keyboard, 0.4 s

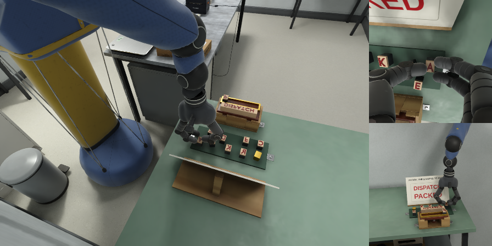R 25 559 396, 8 100 -3, -93 8 35, 11, tips 0 -18 159, 15 15 160, -15 15 160. Base. Camera 589, -4 76 64, 100 5 0

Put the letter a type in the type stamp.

> d11 r50 w13 k8 l4 x11
